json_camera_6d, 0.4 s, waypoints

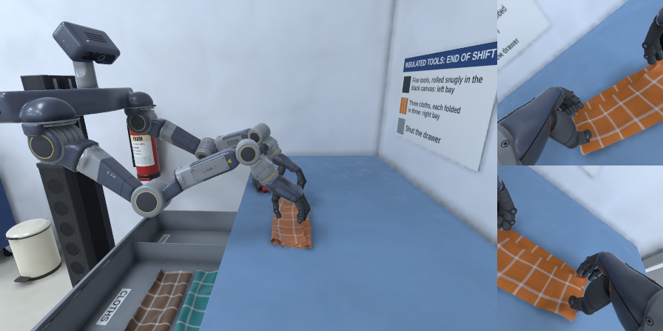R 123 149 796, 5 93 37, 99 1 -17, 46, tips 14 16 124, 21 77 125, 4 78 126, -13 78 121, -27 79 109. L 153 90 982, 2 98 21, -99 -1 17, 45, tips 15 -17 124, 21 -77 125, 4 -77 125, -13 -78 121, -27 -80 109. Base. Camera 1282, -4 -95 -30
{"right": {"position": [0.123, 0.149, 0.796], "rotation": [0.157, -0.378, 0.912, 0.986, 0.012, -0.165], "gripper": 0.046, "thumb": [0.014, 0.016, 0.124], "index": [0.021, 0.077, 0.125], "middle": [0.004, 0.078, 0.126], "ring": [-0.013, 0.078, 0.121], "little": [-0.027, 0.079, 0.109]}, "left": {"position": [0.153, 0.090, 0.982], "rotation": [-0.164, 0.214, -0.963, -0.986, -0.014, 0.165], "gripper": 0.045, "thumb": [0.015, -0.017, 0.124], "index": [0.021, -0.077, 0.125], "middle": [0.004, -0.077, 0.125], "ring": [-0.013, -0.078, 0.121], "little": [-0.027, -0.080, 0.109]}, "base": [0.000, 0.000, 0.000]}

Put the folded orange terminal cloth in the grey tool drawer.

{"right": {"position": [0.145, 0.162, 0.796], "rotation": [0.162, -0.378, 0.912, 0.986, 0.018, -0.168], "gripper": 0.046, "thumb": [0.015, 0.018, 0.124], "index": [0.021, 0.076, 0.125], "middle": [0.004, 0.077, 0.126], "ring": [-0.013, 0.077, 0.122], "little": [-0.027, 0.079, 0.109]}, "left": {"position": [0.175, 0.102, 0.982], "rotation": [-0.164, 0.214, -0.963, -0.986, -0.018, 0.164], "gripper": 0.045, "thumb": [0.015, -0.017, 0.124], "index": [0.021, -0.077, 0.125], "middle": [0.004, -0.077, 0.125], "ring": [-0.013, -0.078, 0.122], "little": [-0.027, -0.079, 0.109]}, "base": [0.000, 0.000, 0.000]}
